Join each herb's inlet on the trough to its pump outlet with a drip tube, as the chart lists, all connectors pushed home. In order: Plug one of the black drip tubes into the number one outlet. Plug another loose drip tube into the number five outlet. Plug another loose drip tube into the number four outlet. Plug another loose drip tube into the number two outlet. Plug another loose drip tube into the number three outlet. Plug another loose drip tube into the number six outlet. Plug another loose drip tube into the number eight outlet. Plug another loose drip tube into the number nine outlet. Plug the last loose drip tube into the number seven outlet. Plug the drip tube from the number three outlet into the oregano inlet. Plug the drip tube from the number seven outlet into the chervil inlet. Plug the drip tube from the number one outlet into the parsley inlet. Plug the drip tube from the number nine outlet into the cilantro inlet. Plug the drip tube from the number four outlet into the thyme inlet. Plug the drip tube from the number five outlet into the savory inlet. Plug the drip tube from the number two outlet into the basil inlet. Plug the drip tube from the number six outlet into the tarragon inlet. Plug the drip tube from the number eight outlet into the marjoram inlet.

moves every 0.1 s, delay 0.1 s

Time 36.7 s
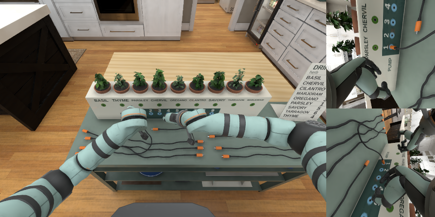C549 R518632347523581555407501537008t515525590i515554591m505536562e599581289 L462627345436576511483500401013t514480591i515445591m505464562e431612275 E500545

R552492488501518499500 L544518507500494499500t500497499i500503499e544494512
R552492488501518498500 L544519507500494499500t500492497i501509496m500500498e544490511
R552492487502519498500 L541523506501494499500t500499500i500501500m500499500e542487511
R552492487502519498500 L535528505501494499500t500500501i499497501e535483514
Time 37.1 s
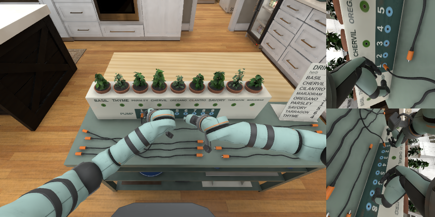C549 R541629341537579548420501560008t515525590i515554591m506536562e612579279 L482636348435576504493500400004t515474589i515450589m505464561e451608280 E500545

R551492487502518498500 L522526503500495499500i499495502m500500501e522483514
R551492488502518498500 L507521501e508488511
R551492488501519499500 L499513500500499498500e500494506
R550493487501519499500
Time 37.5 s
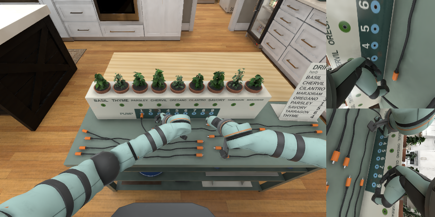C549 R563626336550578538439500579008t515525590i515554591m506536562e622574268 L490647350435576500500500400008t515475591i515446591m505463562e457602284 E500545

R540499489501515498500
R525504493501509498500
R512504497
R504501499500502499500
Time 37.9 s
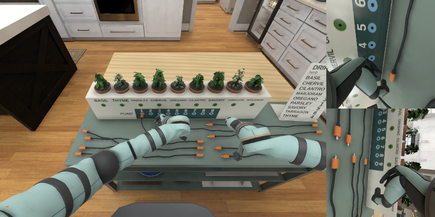C549 R579627332557577530454499589008t515525590i515554591m506536562e626572262 L490647350436576500500500400008t514475591i515446591m505463562e456603285 E500545

R500499499
hold
hold
hold
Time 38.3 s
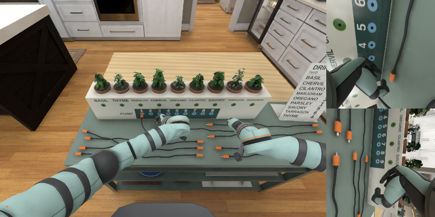C549 R579627332557577529455500589008t515525590i515554591m506536562e626572262 L490648350436577500500500400008t514475591i515446591m505463562e457603285 E500545

hold
R498498500
R497498500
Re500498503
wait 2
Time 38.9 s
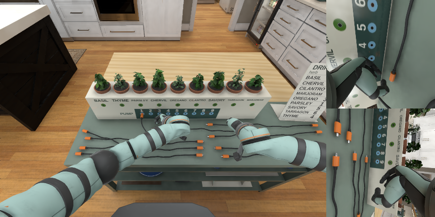C549 R579627332557577529455500589008t515525590i515554591m506536562e625571263 L490647350436577500500500400008t514475591i515446591m505463562e456603285 E500545

L499504499
L499510498e501496503
L499514498500501500500e500494505
L499515499e501493506
